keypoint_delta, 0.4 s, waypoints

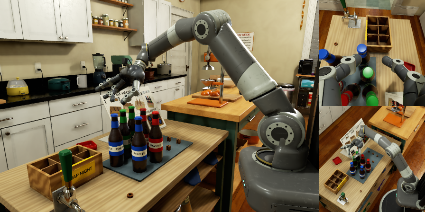R -176 187 934, -45 70 -55, -80 -4 60, 43, tips 0 -34 175, 30 124 157, 0 32 178, -30 124 157. Base. Camera 475, 0 23 97, 100 1 0

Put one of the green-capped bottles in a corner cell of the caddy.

R557523515437472508467476526t500500500i500500501m500500500r500500501 B500500500
